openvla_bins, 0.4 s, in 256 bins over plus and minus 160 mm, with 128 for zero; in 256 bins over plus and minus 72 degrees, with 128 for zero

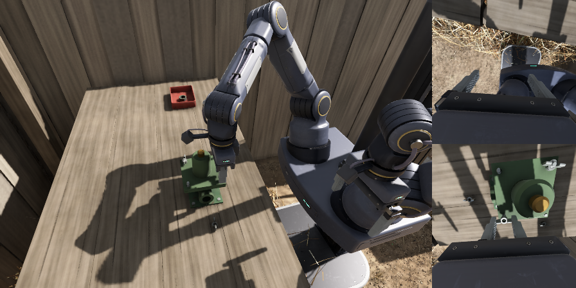R 14 85 721, 0 75 66, -19 -65 73, 33. L 306 138 552, 0 75 66, -29 -64 72, 110. Base. Camera 641, 0 -75 -66

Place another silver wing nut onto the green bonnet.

127 133 132 128 128 128 41 128 128 128 128 128 128 255 128 128 128
